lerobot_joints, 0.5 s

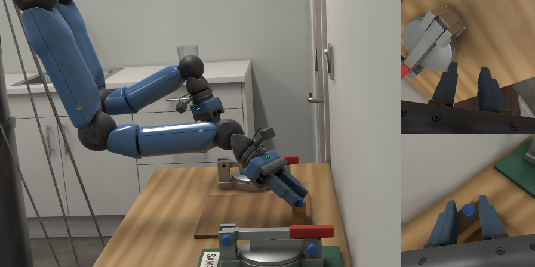R joints 11 12 81 -36 -48 -134, 636 -426 80, 60 -56 -57, -69 -73 0, 32. L joints -24 10 105 1 -97 53, 511 17 115, 27 -15 -95, -44 86 -26, 32. Torso joints 765. Base. Camera 324 -1852 584, 7 97 -23, 99 -9 -7
{"right_j1.pos": 11.4, "right_j2.pos": 12.0, "right_j3.pos": 80.5, "right_j4.pos": -35.9, "right_j5.pos": -47.9, "right_j6.pos": -134.3, "right_grip.pos": 34, "left_j1.pos": -24.1, "left_j2.pos": 10.2, "left_j3.pos": 104.5, "left_j4.pos": 1.3, "left_j5.pos": -96.8, "left_j6.pos": 52.9, "left_grip.pos": 34, "t1.pos": 764.6, "forward.pos": 0.0, "left.pos": 0.0, "turn_left.pos": 0.0}

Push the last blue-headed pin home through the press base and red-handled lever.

{"right_j1.pos": 11.6, "right_j2.pos": 12.5, "right_j3.pos": 79.4, "right_j4.pos": -35.9, "right_j5.pos": -47.2, "right_j6.pos": -134.2, "right_grip.pos": 0, "left_j1.pos": -24.1, "left_j2.pos": 10.2, "left_j3.pos": 104.5, "left_j4.pos": 1.3, "left_j5.pos": -96.8, "left_j6.pos": 52.9, "left_grip.pos": 34, "t1.pos": 764.5, "forward.pos": 0.1, "left.pos": 0.1, "turn_left.pos": 0.0}
